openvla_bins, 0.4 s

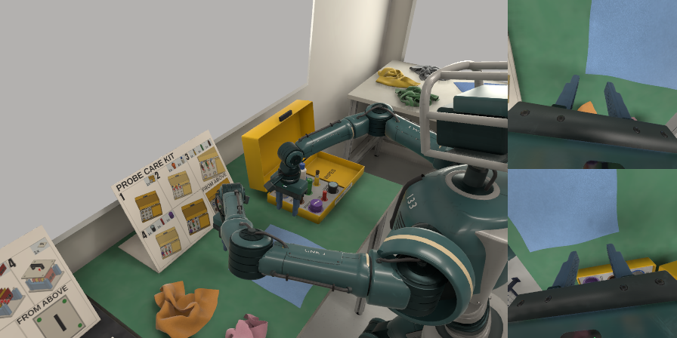R 108 129 1321, 0 82 57, -82 -32 47, 48. L -60 241 1207, 0 82 57, 80 34 -49, 44. Base. Camera 1753, 0 -83 -56

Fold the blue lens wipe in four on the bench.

98 146 161 127 128 128 102 127 149 142 128 128 128 102 128 128 128
